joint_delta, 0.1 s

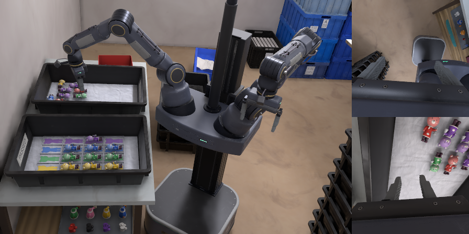R joints 29 31 -53 86 18 62 -46, 225 -616 135, -8 10 -99, -58 -81 -3, 40. L joints -17 -13 -11 103 -22 91 6, 300 300 375, 0 0 -100, 0 -100 0, 110. Torso joints 518. Base. Camera 1458 532 1184, -73 -35 -59, -50 86 9

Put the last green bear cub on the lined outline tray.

R599547505463549500508500 L500500501499500501500500 B500500500
